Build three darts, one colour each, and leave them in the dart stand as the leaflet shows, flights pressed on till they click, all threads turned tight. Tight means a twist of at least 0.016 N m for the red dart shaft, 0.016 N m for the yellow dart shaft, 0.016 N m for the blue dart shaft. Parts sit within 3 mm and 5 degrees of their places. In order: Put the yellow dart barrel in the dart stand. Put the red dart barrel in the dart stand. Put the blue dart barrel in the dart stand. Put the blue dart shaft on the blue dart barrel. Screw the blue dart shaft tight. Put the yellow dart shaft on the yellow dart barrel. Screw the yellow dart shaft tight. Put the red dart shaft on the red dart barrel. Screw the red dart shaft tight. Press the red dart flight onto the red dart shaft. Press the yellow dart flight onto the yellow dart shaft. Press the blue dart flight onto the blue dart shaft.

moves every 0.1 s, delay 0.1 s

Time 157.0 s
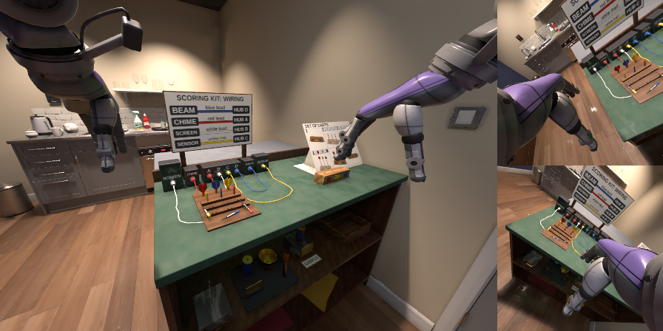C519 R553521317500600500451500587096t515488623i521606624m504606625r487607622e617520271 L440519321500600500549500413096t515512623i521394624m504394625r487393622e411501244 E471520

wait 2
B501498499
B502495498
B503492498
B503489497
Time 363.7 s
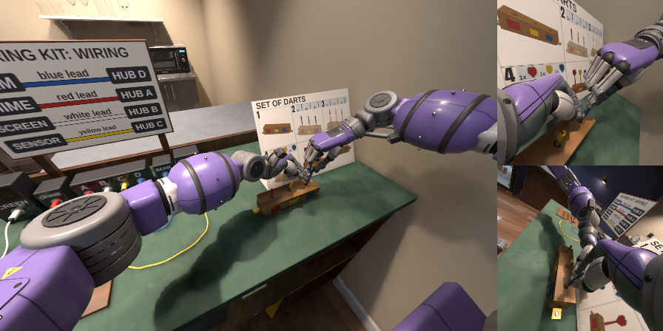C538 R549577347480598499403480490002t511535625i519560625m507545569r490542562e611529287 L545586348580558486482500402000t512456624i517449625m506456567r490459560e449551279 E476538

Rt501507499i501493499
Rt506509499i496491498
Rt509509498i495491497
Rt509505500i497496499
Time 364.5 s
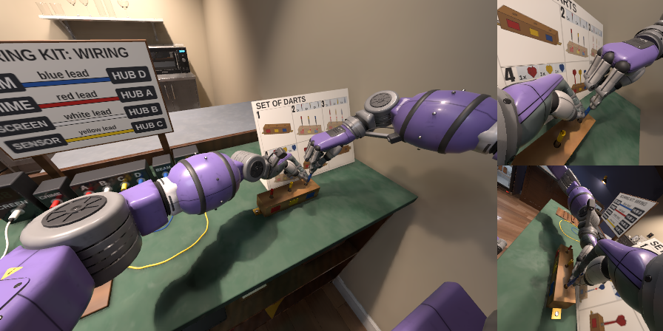C538 R549577347480598499403480490000t509542625i521553625m507545569r490542562e611529287 L545586348580558486482500402000t512456624i517449625m506456567r490459560e449551279 E476538

Rt508508497i498493497
Rt508509497
hold
hold
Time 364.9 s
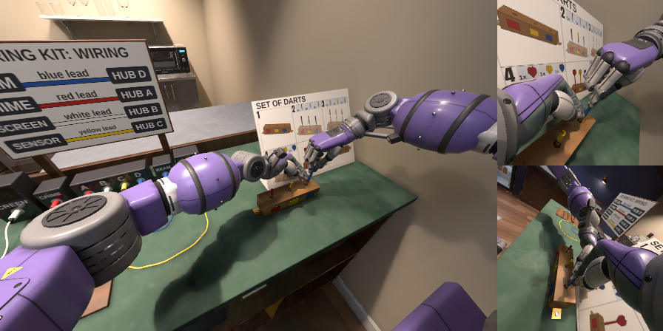C538 R549577347480598499403480490000t511540624i517555625m507545569r490542562e611529287 L545586348580558486482500402000t512456624i517449625m506456567r490459560e449551279 E476538

Rt504499500i499502500
Rt504496500i499505500
Rt503495500i499505500
Rt499497500i502503500
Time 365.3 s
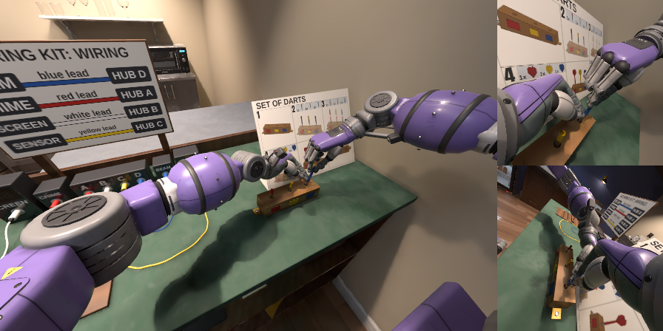C538 R549577347480598499403480490000t514537625i516557625m507545569r490542562e611529287 L545586348580558485482500402000t512456624i517449625m506456567r490459560e449551279 E476538

Rt493500500i506500500
Rt490504500i509497500
Rt491506500i508495500
Rt497506499i502494499
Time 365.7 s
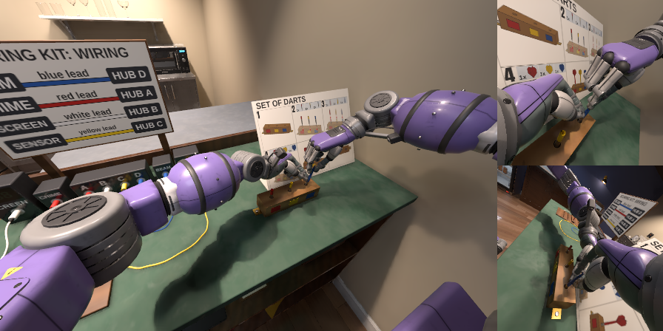C538 R549577347480598499403480490001t509536625i522559625m507545569r490542562e611529287 L545586348580558486482500402000t512456624i517449625m506456567r490459560e449551279 E476538

Rt504508499i497492499
Rt508509499i495491498
Rt509505500i496495499
hold
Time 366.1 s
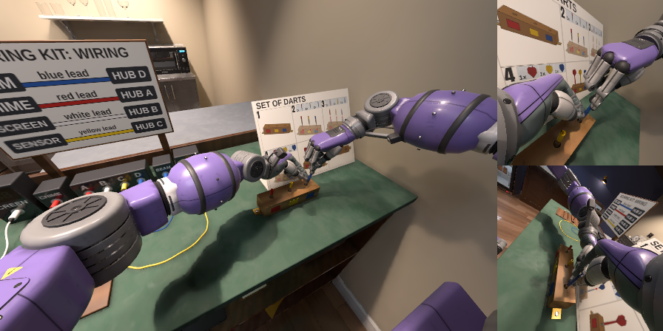C538 R549577347480598499403480490000t507543625i522552625m507545569r490542562e611529287 L545586348580558486482500402000t512456624i517449625m506456567r490459560e449551279 E476538

Rt508504499
Rt508505498i499495498
Rt508506497i498494497
Rt508507497
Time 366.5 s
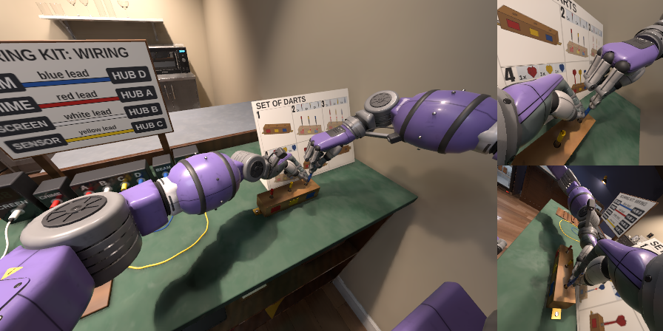C538 R549577347480598499403480490000t510542625i520554626m507545569r490542562e611529287 L545586348580558486482500402000t512456624i517449625m506456567r490459560e449551279 E476538

Rt508508497i498493497
Rt508509497
Ri500491497
Rt504500500i500501500
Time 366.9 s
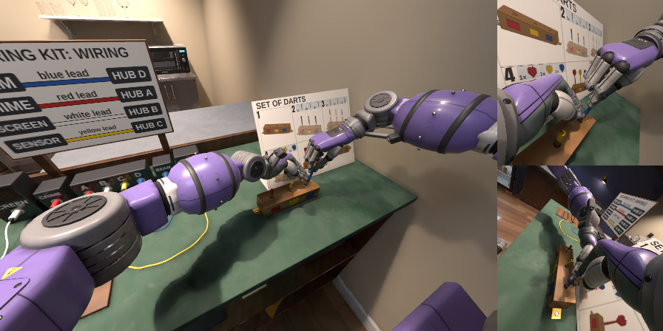C538 R549577347480598499403480490000t512540625i516555625m507545569r490542562e611529287 L545586348580558485482500402000t512456624i517449625m506456567r490459560e449551279 E476538

Rt503497500i500503500
Rt502495500i499505500
Rt500497500i500504500
Rt495499500i504502500
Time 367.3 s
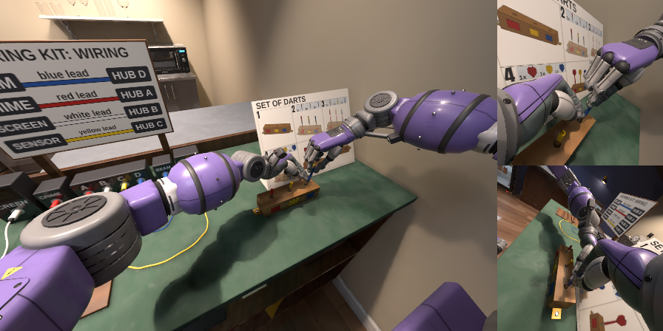C538 R549577347480598498403480490000t516536625i516558626m507545569r490542562e611529287 L545586348580558486482500402000t512456624i517449625m506456567r490459560e449551279 E476538

Rt491503500i508498500
Rt490505500i508495500
Rt495506499i505494499
Rt502507499i500493498
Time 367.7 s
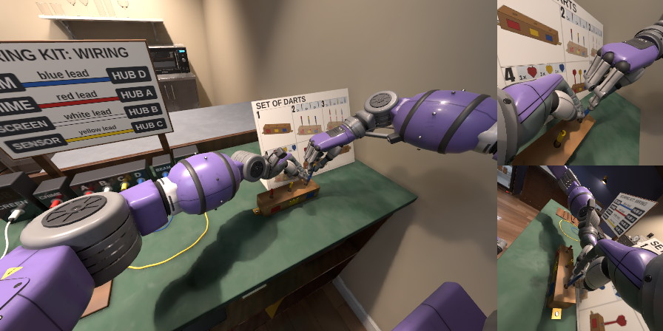C538 R549577347480598499403480490000t507537625i523558626m507545569r490542562e611529287 L545586348580558486482500402000t512456624i517449625m506456567r490459560e449551279 E476538

Rt507509499i496492498
Rt508509499i495492498
Rt508505499i497496499
hold
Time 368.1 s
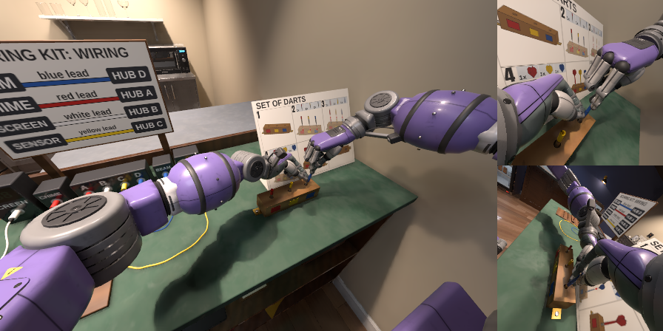C538 R549577347480598499403480490000t508543625i522552625m507545569r490542562e611529287 L545586348580558486482500402000t512456624i517449625m506456567r490459560e449551279 E476538

hold
Rt508506499i499495498
hold
Rt508506498i498494497
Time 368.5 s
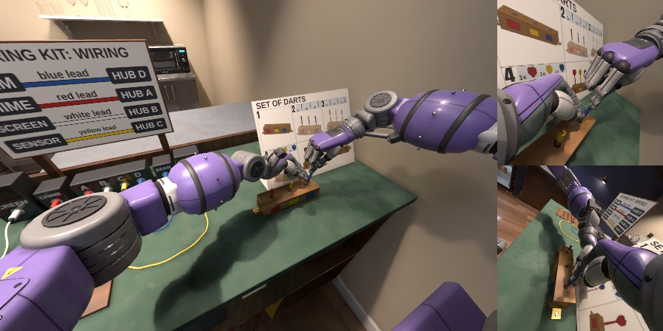C538 R549577347480598499403480490000t509542625i521553625m507545569r490542562e611529287 L545586348580558486482500402000t512456624i517449625m506456567r490459560e449551279 E476538

Rt508507498
hold
hold
Rt501498500i501502500
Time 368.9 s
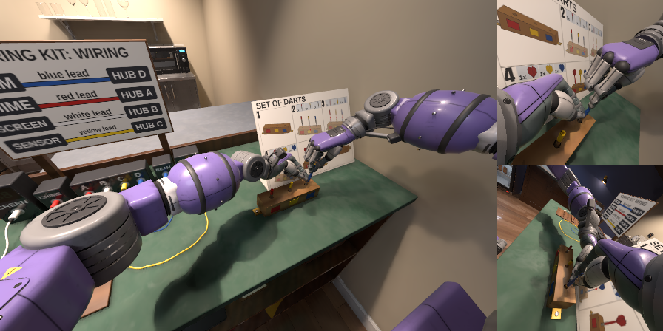C538 R549577347480598499403480490000t511540625i518555625m507545569r490542562e611529287 L545586348580558486482500402000t512456624i517449625m506456567r490459560e449551279 E476538

Rt499496500i502505500
hold
Rt497498500i503502500
Rt495501500i504499500
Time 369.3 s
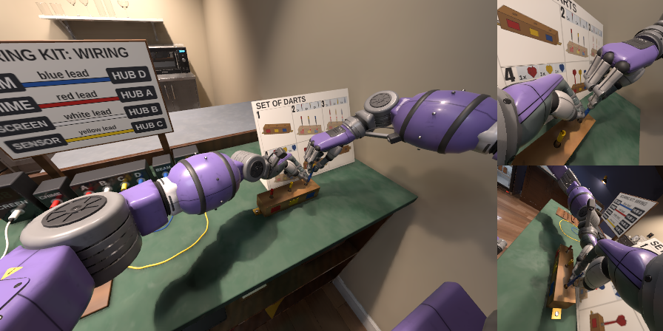C538 R549577347480598499403480490000t510537625i520559625m507545569r490542562e611529287 L545586348580558486482500402000t512456624i517449625m506456567r490459560e449551279 E476538

Rt495503500i505496500
Rt497505500i503496500
Rt501505499i500495499
Rt506507499i497493499
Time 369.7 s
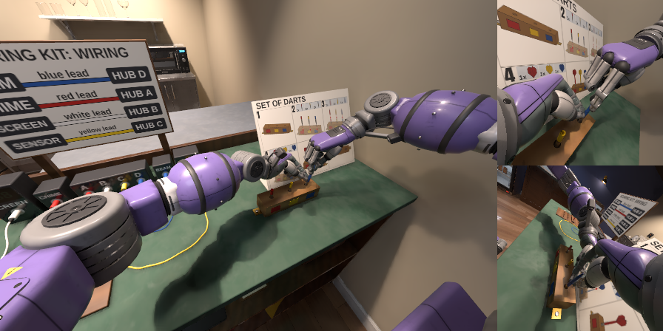C538 R549577347480598499403480490000t505539625i525556625m507545569r490542562e611529287 L545586348580558486482500402000t512456624i517449625m506456567r490459560e449551279 E476538

Rt509509499i496491498
Rt509504500i496495499
hold
Ri498496498
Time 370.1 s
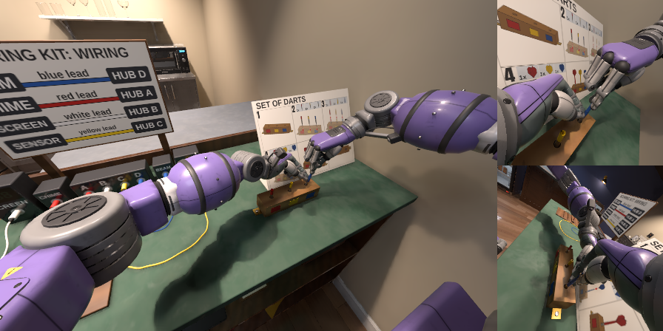C538 R549577347480598499403480490000t508543625i522552625m507545569r490542562e611529287 L545586348580558486482500402000t512456624i517449625m506456567r490459560e449551279 E476538

Ri499496498
hold
hold
hold
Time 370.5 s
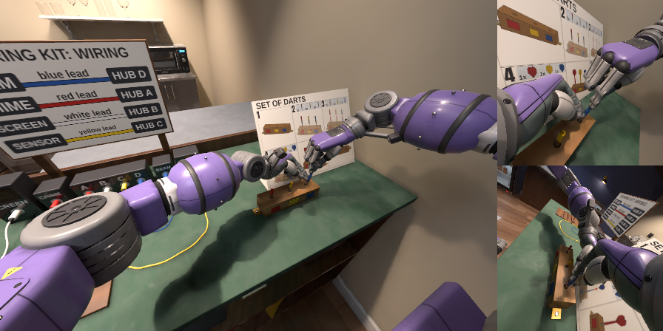C538 R549577347480598499403480490000t509541625i520554625m507545569r490542562e611529287 L545586348580558486482500402000t512456624i517449625m506456567r490459560e449551279 E476538

hold
hold
Rt505508498i500493498
Rt501504499i502496499
Rt496499499i504501499
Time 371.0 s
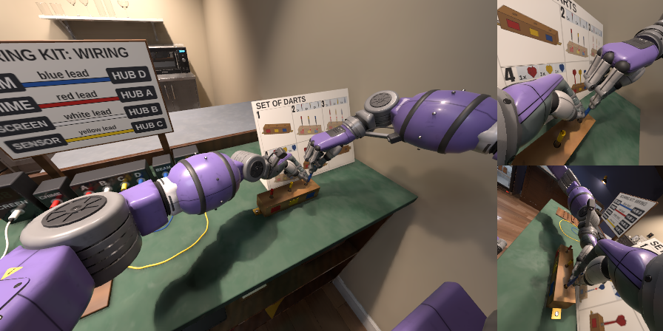C538 R549577347480598499403480490000t510541625i520554626m507545569r490542562e611529287 L545586348580558486482500402000t512456624i517449625m506456567r490459560e449551279 E476538

Rt496498499i504502499
Rt498496500i501504500
Rt503495500i497505500
Rt506495500i493505500
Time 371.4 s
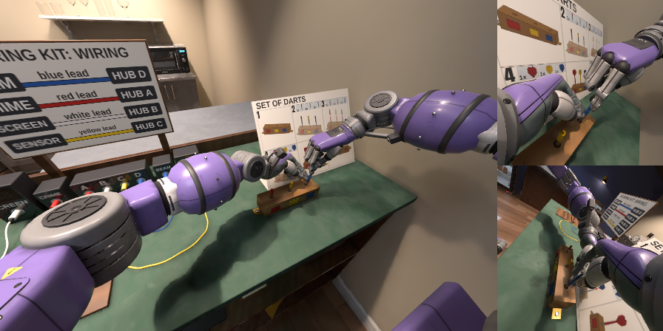C538 R549577347480598499403480490000t506540624i525556625m507545569r490542562e611529287 L545586348580558486482500402000t512456624i517449625m506456567r490459560e449551279 E476538

Rt507496500i493503500
Rt499500500i500499500m500500501
Rt503498500i498500501m499499504r500499503
Rm499499505r500499504
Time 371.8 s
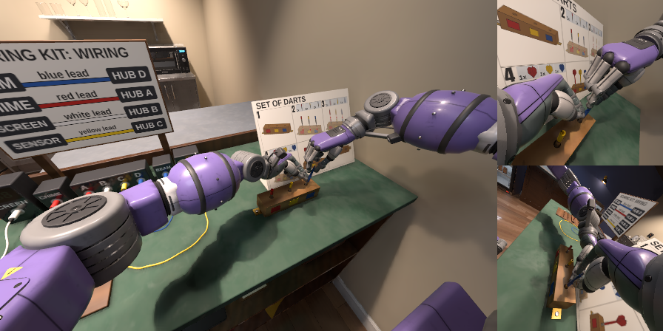C538 R549577347480598499403480490002t512535625i518560625m507545570r490542562e611529287 L545586348580558486482500402000t512456624i517449625m506456567r490459560e449551279 E476538

Rt504504500i497500500r500499504
Rt501506500i499494500r500499502
Rt501506500
Rt500501500i500494500
